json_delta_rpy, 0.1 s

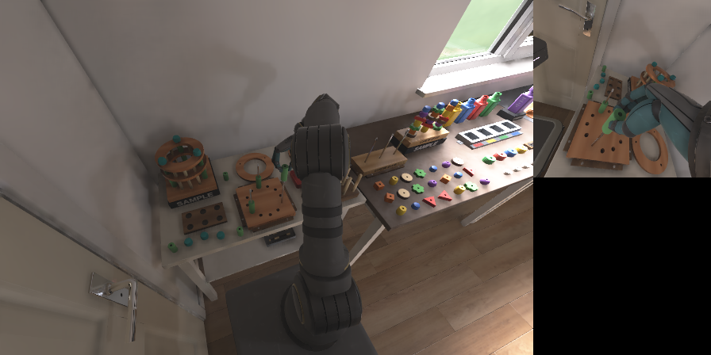R 442 -86 225, -29 11 -95, 34 94 0, 14, tips 13 24 104, 20 50 105, 5 52 105. Base. Camera 12 132 744, 61 -22 -76, -34 -94 0

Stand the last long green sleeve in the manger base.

{"arm": {"position": {"x": -0.4, "y": 0.5, "z": -1.4}, "rotation": {"roll": -0.1, "pitch": -0.4, "yaw": 0.0}, "grip": 0.00, "index": {"index_x": 0.0, "index_y": 1.3, "index_z": 0.8}}}
